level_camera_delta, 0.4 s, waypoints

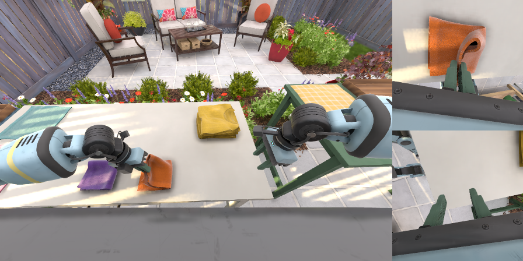R 228 442 216, -21 98 1, -1 -1 100, 45. L -196 501 205, 33 94 0, 94 -33 -1, 5. Base. Head 0 52. Camera 1361, 0 78 62, 100 0 0

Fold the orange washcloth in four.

R500500500 L480525500500500492499 E501500
